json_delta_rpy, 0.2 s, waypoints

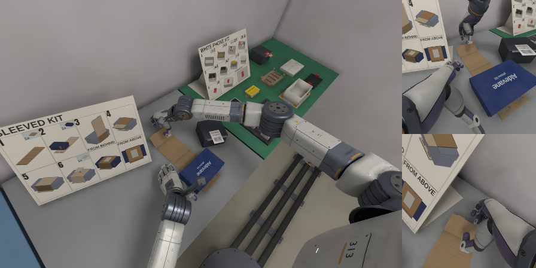R 752 -185 64, -6 17 -98, 100 -4 -7, 28, tips 16 17 107, 16 77 108, 6 44 75, -10 40 66, -21 39 60. L 516 -79 64, -12 -51 -85, -98 21 1, 96, tips 15 36 106, 21 -130 107, 4 -130 108, -13 -131 104, -31 -125 83. Base. Camera 358 177 789, 28 -53 -80, -77 -62 15

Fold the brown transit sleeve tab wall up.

{"right": {"position": {"x": -0.1, "y": 0.3, "z": -0.2}, "rotation": {"roll": 0.0, "pitch": 0.0, "yaw": 0.1}, "grip": 0.33, "thumb": {"thumb_x": 0.5, "thumb_y": -2.5, "thumb_z": 4.5}, "index": {"index_x": 0.0, "index_y": 4.0, "index_z": 6.0}, "middle": {"middle_x": 0.0, "middle_y": 0.5, "middle_z": 5.6}, "ring": {"ring_x": 0.0, "ring_y": -0.5, "ring_z": 2.5}, "little": {"little_x": 0.6, "little_y": 0.0, "little_z": -0.3}}, "left": {"position": {"x": 0.0, "y": -0.1, "z": -0.4}, "thumb": {"thumb_x": 0.0, "thumb_y": 0.3, "thumb_z": -0.4}, "index": {"index_x": -0.1, "index_y": 0.1, "index_z": 0.0}, "middle": {"middle_x": 0.0, "middle_y": 0.0, "middle_z": -0.1}, "ring": {"ring_x": 0.1, "ring_y": 0.3, "ring_z": -0.4}, "little": {"little_x": -0.1, "little_y": -0.5, "little_z": 0.3}}, "base": {"forward": 0.0, "left": 0.1, "turn_left": 0.0}}
